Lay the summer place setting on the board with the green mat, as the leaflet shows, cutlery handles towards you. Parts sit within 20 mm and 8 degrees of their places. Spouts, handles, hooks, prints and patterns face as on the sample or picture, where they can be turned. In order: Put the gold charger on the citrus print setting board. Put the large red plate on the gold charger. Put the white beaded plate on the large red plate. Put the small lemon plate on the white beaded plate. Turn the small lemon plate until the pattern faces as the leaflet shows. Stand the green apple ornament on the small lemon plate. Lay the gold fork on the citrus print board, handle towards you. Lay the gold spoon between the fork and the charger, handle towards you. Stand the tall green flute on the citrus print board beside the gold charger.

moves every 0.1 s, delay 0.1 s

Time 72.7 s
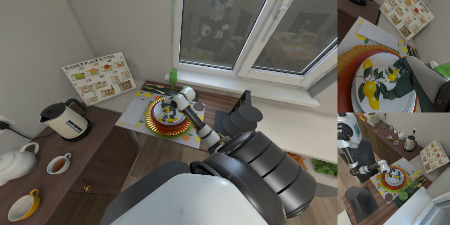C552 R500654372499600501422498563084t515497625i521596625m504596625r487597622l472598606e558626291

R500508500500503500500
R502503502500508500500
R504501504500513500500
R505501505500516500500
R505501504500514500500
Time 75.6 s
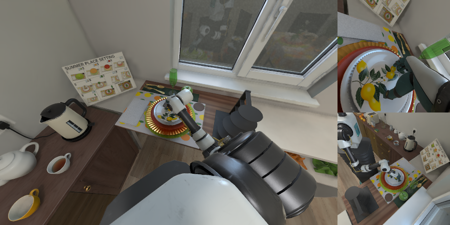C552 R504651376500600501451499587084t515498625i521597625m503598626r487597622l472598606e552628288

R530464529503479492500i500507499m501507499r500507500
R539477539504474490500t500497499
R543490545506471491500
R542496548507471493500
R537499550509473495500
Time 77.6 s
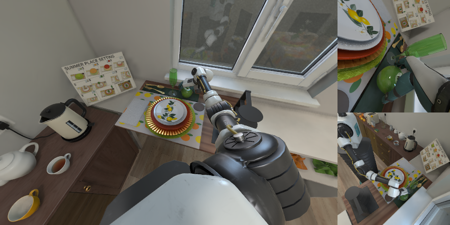C552 R535654422509595529404500529096t515488623i521605624m504606625r487606622l472603603e555600324

R500501499t500508501i500493501m500495500r500496500l500495502
Rt500501500i500495500m500495500r500496500l499495502
Ri500499500m500495500r500496500l499495502
Ri500501500m500495500r500496500l499494502
Rt500508501i500497500m500499500r500494500l499504499
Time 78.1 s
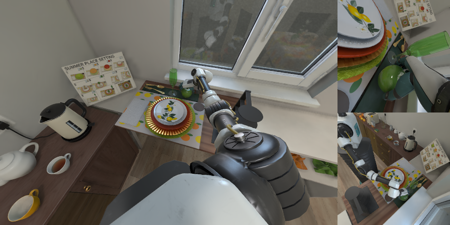C552 R535656423509595529404500529089t515495624i521599625m504599625r487598622l473590609e553600325

Rt500517501i500492501m500498500
Rt500525501i500488501m500495500
Rt500525501i500488502m500493501r500497500
Rt500525500i500486501m500491500l500501500
R500495498
R500491498m500491500
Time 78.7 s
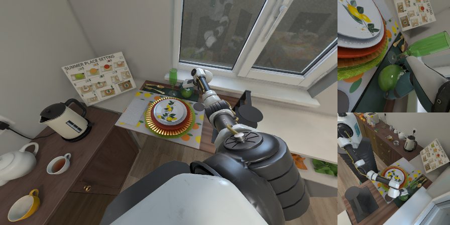C552 R535656423509595529404500529085t515499624i521598625m504599625r487595622l472593608e553600325

R499484497r501496500
R498480495
R498483495
hold
hold
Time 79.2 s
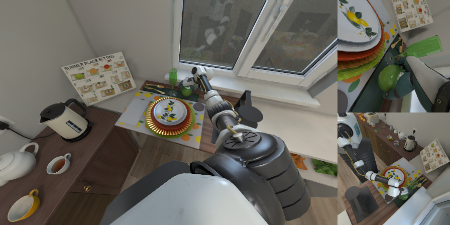C552 R535651421509595529404501529085t515498624i521597625m504599625r488595621l472593608e556600323

hold
R498493491500510500500
R497488483500520499500
R494484476500526499500
R489481474500529499500
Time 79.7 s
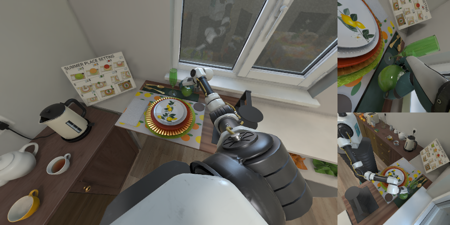C552 R535649418513595527409501541085t515498624i521597625m504599625r488595621l472593608e561604318

R484481474500532500500
R480481475501533500500
R478482476501533500500
R476483476500533500500
R475485476500533500500
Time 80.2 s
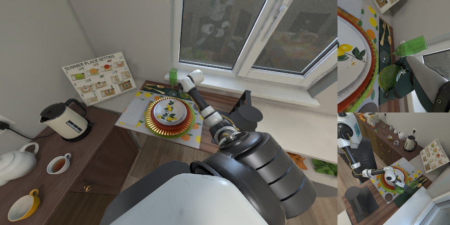C552 R528641406526595517443501582085t515498624i521597625m504599625r488595621l472593608e558615308

R474486475500533499500
R473489473499533499500
R471491471499533499500
R470495470499532499500
R470498469499532499500
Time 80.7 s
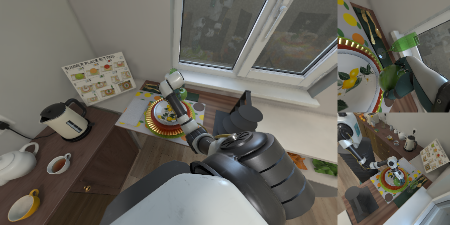C552 R516636393531595500497501600085t515498624i521597625m504599625r488595621l472593608e530623303

R470501468499532499500
R470506467499532499500
R473512471499527499500
R482518480499518500500
R491519490500509500500
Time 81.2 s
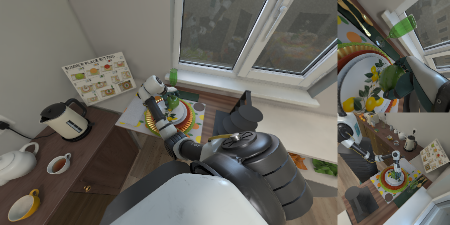C552 R502639378528595483548501588085t515498624i521597625m504599625r488595621l472593608e508621297

R497515496500504500500
R499509498t500513501i499493501m500496500r500498500
Rt500501500i500499500m500499500r500499500
Rt500498500i500502500m500502500r500502500l500502499
Rt500497500i500504500m500504500r500504500l500504498
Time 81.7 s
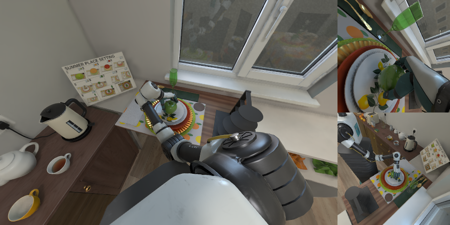C552 R500646375526595481556501583085t516498624i521597625m504599625r488595621l472593608e506622295

Rt499492499i500505500m500508500r500509500l500510495
Rt499491498i500506499m500506500l500511495
Rt500494499i500505499r500507500l500507497
R500499499r500504500
Ri500501500
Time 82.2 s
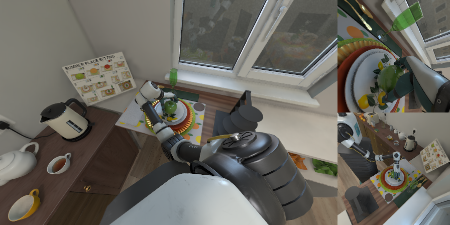C552 R500646375526595481556501583096t515487623i521605624m504606625r488604621l472605602e506622295

Rt500501500
R499495498i500499500
R499489498
R499480499
R500471499
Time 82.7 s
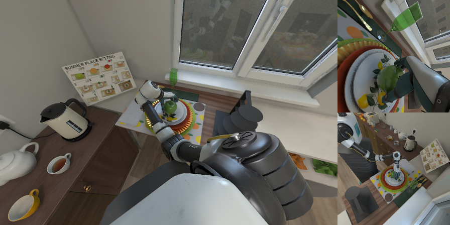C552 R500644375526595481556501583096t515488623i521605624m504607625r487607621l472605602e506621295

R500465499
R500463499
R500469499
hold
R500494498
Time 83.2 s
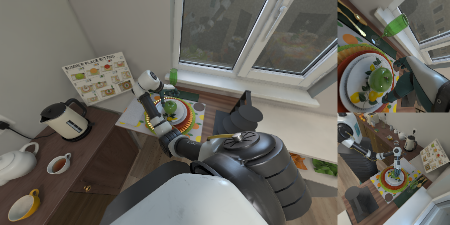C552 R500629376526595481556501583096t515488623i521606624m504607625r487607621l472605602e503618299

hold
hold
hold
hold
R499499499
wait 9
Ri499500500m500490501r500497501l500499501
Ri497500500m500465493r500477499l500489505
Ri495500500m501445471r501443481l504458504
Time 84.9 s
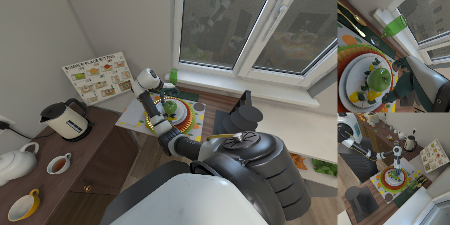C552 R500628376526595481556501583096t515488623i521606624m504600625r488604622l472604602e503617300

Ri495500500m502451457r502440456l507438482
Rm503474462r503462451l506450457
Rr501489467l502477457
Rm500498493r501499488l500498477
Rm500500495l500500494
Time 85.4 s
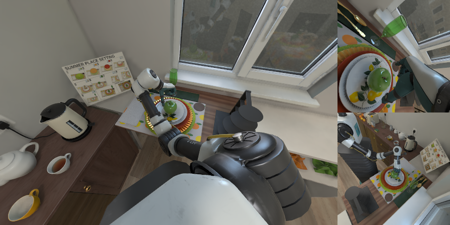C552 R500628376526595481556501583072t515488623i515606624m506544579r490540571l478538565e503617300

Rt500504502i500498501r500500496l501501496
R500488498t500516501i500488502
R500474498t500517498
R499473499t500513496i500487498
R499485499t500509491i500489491
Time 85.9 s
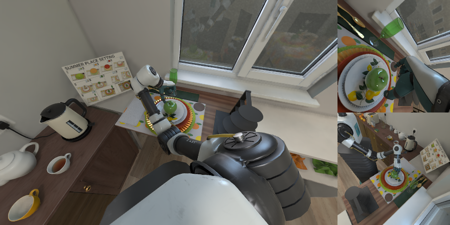C552 R500624375526595481556501583053t515501624i515595626m506544575r490540567l479539560e502616301

Rt500511485i500487484
Rt501511487i501489485
Rt501511491i501490491
Rt501510497i501490497
Rt501512499i501488499 B503496507
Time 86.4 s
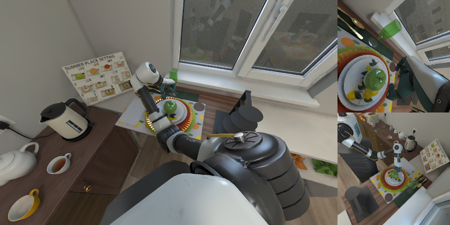C552 R500621375526595481556501583024t517520607i516574608m506544575r490540566l479539560e501615302

Rt500501499i500499499m500500499 B509486521
Rt499495500i500501500 B517474539
Rt500503500i500496500 B524465553
Rt500499500i501493499r500501499l500500499 B528461561
Rt500498500i500499500l500499500 B528460561
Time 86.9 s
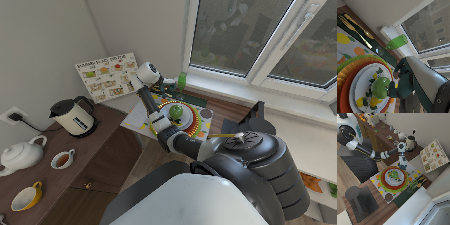C552 R500621377526595481556501583015t517525607i517567608m506544574r490540566l479539560e502615302

R498498499t501503500i500499500m500500501l500499500 B524465554
Rt501504500i500499501l500500501 B518474541
Rr500500501 B510486523
Rt500503500i500499500
Rt500504499i501495498m500500499r500500499l501500499
